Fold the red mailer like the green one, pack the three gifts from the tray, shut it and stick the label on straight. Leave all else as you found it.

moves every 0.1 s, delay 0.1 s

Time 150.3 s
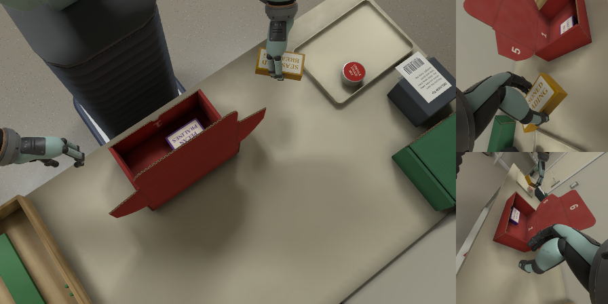C573 R424700302508599488599494514030t512518604i517561605m503561605e329676313 L532710360524597496519499598052t513492604i518429605m503428605e540665458

L454499470499514500500
L454499470500514501500
L454499470500514501500e495520455
L454498470500514500500
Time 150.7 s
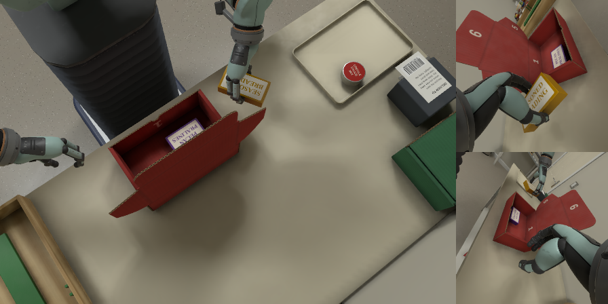C573 R424700302508599488599494514030t512518604i517561605m503561605e329676313 L511710346523597491540499592052t513492604i518429605m503428605e541674440

L454498470499514500500
L454499470499514500500
L455499470500514501500
L455499470500514501500t499490500
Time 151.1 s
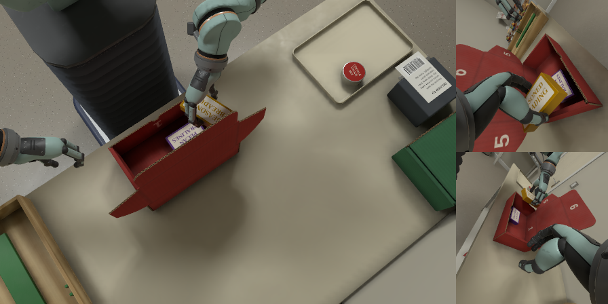C573 R424700302508599488599494514030t512518604i517561605m503561605e329676313 L491710333520597486559499581052t513492604i518429605m503428605e536680420

L456499469499514501500e477507456
L457500468499514500500e474506458
L458501467499515500500
L462501468499514501500
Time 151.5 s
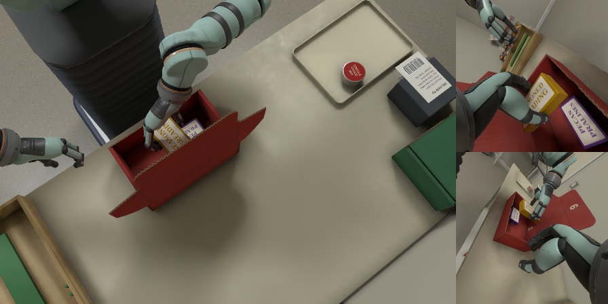C573 R424700302508599488599494514030t512518604i517561605m503561605e329676313 L471711318517597482575499566052t512493605i518429605m503428605e526682400

L477500481499509501500
hold
hold
L502498502
